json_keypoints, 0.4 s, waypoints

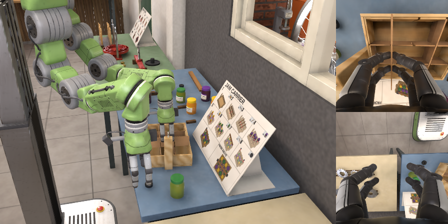R 297 -569 240, 0 0 -100, 0 100 0, 66, tips 18 -41 147, 18 41 147, -18 41 147, -18 -41 147. L 464 -202 93, 4 -3 -100, 18 98 -2, 0, tips 19 5 145, 18 -7 145, -18 -7 146, -18 6 146. Base. Camera 209 -1306 841, 20 85 -48, 97 -23 -1
{"right": {"points": [296.3, -569.6, 359.8, 296.6, -612.4, 239.8, 296.5, -526.4, 239.9], "thumb": [18.4, -41.2, 146.6], "index": [18.4, 40.9, 146.9], "middle": [-18.4, 40.9, 146.9], "ring": [-18.4, -40.8, 146.9]}, "left": {"points": [459.4, -198.1, 213.3, 465.7, -191.9, 93.2, 462.0, -211.6, 93.7], "thumb": [18.6, 5.0, 145.5], "index": [18.4, -7.3, 144.8], "middle": [-18.4, -6.7, 146.1], "ring": [-18.4, 5.5, 146.0]}, "base": [0.0, 0.0, 0.000]}

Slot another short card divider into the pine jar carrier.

{"right": {"points": [296.4, -569.2, 359.9, 296.4, -612.2, 239.9, 296.4, -526.3, 239.9], "thumb": [18.4, -40.8, 147.1], "index": [18.4, 40.9, 147.0], "middle": [-18.4, 40.9, 147.0], "ring": [-18.4, -40.9, 147.0]}, "left": {"points": [458.2, -198.2, 207.3, 465.7, -191.9, 87.2, 462.0, -211.6, 87.6], "thumb": [18.7, -20.0, 130.4], "index": [17.4, 26.9, 121.6], "middle": [-19.4, 29.3, 122.1], "ring": [-19.4, -31.4, 119.0]}, "base": [-0.4, 0.3, 0.000]}
